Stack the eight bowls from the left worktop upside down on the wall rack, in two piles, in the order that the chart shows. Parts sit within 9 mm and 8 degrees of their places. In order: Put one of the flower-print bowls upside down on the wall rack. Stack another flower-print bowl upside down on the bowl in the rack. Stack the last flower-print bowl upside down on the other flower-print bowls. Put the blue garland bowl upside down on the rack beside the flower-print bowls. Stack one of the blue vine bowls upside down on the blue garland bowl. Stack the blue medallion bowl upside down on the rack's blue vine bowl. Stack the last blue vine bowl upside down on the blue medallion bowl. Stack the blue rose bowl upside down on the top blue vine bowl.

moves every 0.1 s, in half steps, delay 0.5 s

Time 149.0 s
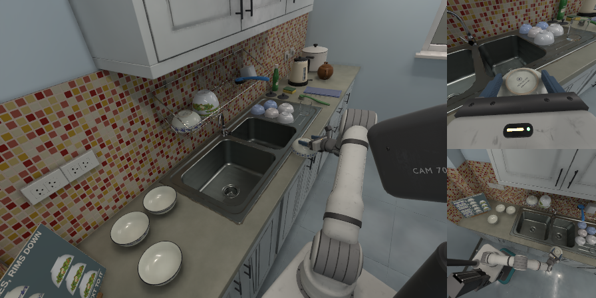C536 R604685512457532584589502545075e602598406

R497484501
R495472502
R490466502
R488468502
R489478500
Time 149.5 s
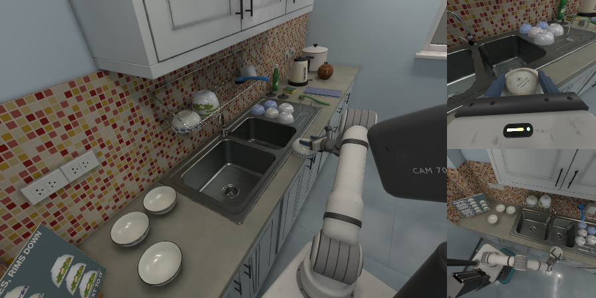C536 R605685512457532584589502545070e602597406

R494486499
hold
hold
hold
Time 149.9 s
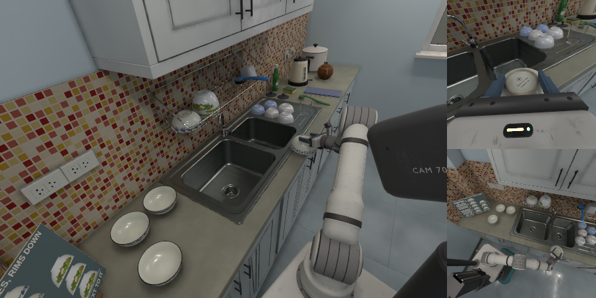C536 R603679513457532584589502545070e600594404

R492482499
R480462496
R462440492500496500500
R446426488500492500500
R428414485502488501500
